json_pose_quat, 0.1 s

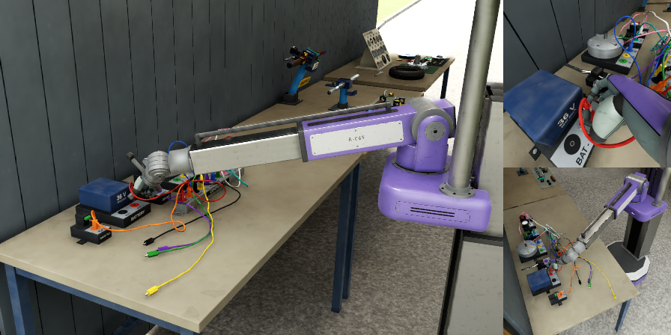R 932 129 63, 62 16 -77, 9 -99 -13, 0, tips 17 36 104, 22 59 104, 7 33 70, -8 29 63, -17 31 56. Base. Camera 87 1556 805, 27 -89 -37, -95 -30 1
{"arm": {"position": [0.932, 0.129, 0.063], "rotation": [0.076, -0.941, -0.021, -0.330], "gripper": 0.000, "thumb": [0.017, 0.036, 0.104], "index": [0.022, 0.059, 0.104], "middle": [0.007, 0.033, 0.070], "ring": [-0.008, 0.029, 0.063], "little": [-0.017, 0.031, 0.056]}, "base": [0.000, 0.000, 0.000]}

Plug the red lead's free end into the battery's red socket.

{"arm": {"position": [0.930, 0.130, 0.062], "rotation": [0.098, -0.942, -0.013, -0.320], "thumb": [0.019, 0.047, 0.098], "index": [0.021, 0.049, 0.098], "middle": [0.007, 0.033, 0.069], "ring": [-0.008, 0.029, 0.062], "little": [-0.017, 0.031, 0.057]}}
